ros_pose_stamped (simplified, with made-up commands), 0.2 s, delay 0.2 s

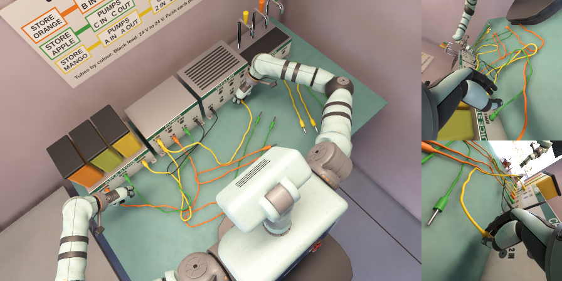R 515 -298 49, 15 1 -99, 2 100 1, 10, tips 13 27 104, 18 49 105, 3 50 105. L 453 302 148, 12 -1 -99, 0 100 -1, 20, tips 12 -23 105, 18 -55 105, 3 -56 105. Base. Camera 47 120 1104, 36 -17 -92, -64 -76 -10
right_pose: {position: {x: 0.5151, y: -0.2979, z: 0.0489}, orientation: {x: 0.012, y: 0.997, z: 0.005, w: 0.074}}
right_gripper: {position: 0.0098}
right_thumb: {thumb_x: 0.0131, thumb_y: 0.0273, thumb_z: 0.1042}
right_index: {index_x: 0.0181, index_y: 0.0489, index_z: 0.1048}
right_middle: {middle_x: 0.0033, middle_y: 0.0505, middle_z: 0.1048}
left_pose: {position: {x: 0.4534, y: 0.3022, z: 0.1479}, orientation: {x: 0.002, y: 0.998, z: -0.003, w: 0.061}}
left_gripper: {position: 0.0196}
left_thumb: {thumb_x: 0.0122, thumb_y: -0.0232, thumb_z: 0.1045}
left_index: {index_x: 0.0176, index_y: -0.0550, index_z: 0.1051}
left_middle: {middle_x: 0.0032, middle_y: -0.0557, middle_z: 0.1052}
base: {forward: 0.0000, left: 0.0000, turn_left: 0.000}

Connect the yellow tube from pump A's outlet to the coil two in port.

right_pose: {position: {x: 0.5326, y: -0.2971, z: 0.0499}, orientation: {x: 0.039, y: 0.997, z: 0.003, w: 0.065}}
right_gripper: {position: 0.0000}
right_thumb: {thumb_x: 0.0132, thumb_y: 0.0447, thumb_z: 0.0980}
right_index: {index_x: 0.0171, index_y: 0.0374, index_z: 0.1000}
right_middle: {middle_x: 0.0037, middle_y: 0.0442, middle_z: 0.1021}
left_gripper: {position: 0.0197}
left_thumb: {thumb_x: 0.0123, thumb_y: -0.0233, thumb_z: 0.1045}
left_index: {index_x: 0.0177, index_y: -0.0549, index_z: 0.1051}
left_middle: {middle_x: 0.0034, middle_y: -0.0559, middle_z: 0.1052}
